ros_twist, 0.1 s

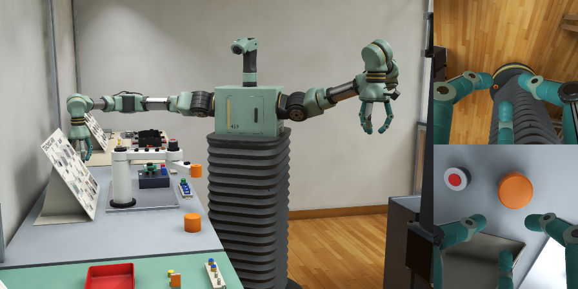R 322 -674 101, 0 2 -100, -30 95 2, 50, tips 0 -33 146, 28 17 147, -28 16 147. L 419 518 298, 0 0 -100, 95 -31 0, 34, tips 0 25 147, 22 -13 147, -21 -12 147. Base. Camera 1975 530 522, -93 -33 -18, -33 94 -1

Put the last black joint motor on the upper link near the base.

right_twist: {linear: {x: 0.043, y: -0.183, z: -0.102}, angular: {x: 0.03, y: 0.01, z: -0.34}}
right_gripper: {position: 0.050}
right_thumb: {thumb_x: 0.000, thumb_y: 0.000, thumb_z: 0.000}
right_index: {index_x: 0.000, index_y: 0.000, index_z: 0.000}
right_middle: {middle_x: 0.000, middle_y: 0.000, middle_z: 0.000}
left_twist: {linear: {x: 0.000, y: 0.000, z: 0.000}, angular: {x: 0.02, y: -0.01, z: 0.00}}
left_gripper: {position: 0.034}
left_thumb: {thumb_x: 0.000, thumb_y: 0.000, thumb_z: 0.000}
left_index: {index_x: 0.000, index_y: 0.000, index_z: 0.000}
left_middle: {middle_x: 0.000, middle_y: 0.000, middle_z: 0.000}
cmd_vel: {linear: {x: 0.000, y: 0.000}, angular: {z: 0.00}}
